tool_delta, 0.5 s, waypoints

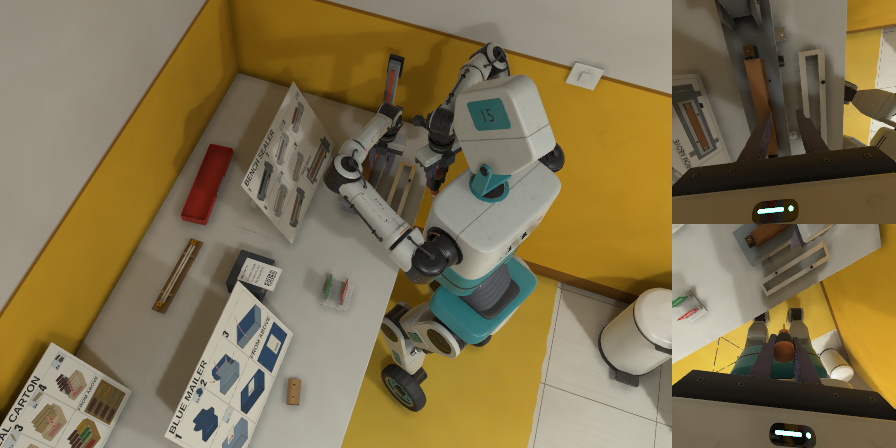R 344 1490 1003, 10 100 -3, 82 -6 57, 29. L 212 1683 1184, 0 100 0, 95 -1 -32, 45. Base. Camera 1788, 3 87 50, 100 -4 0

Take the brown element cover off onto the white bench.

R500500500500500500472 L507460528500500500500 B500500500
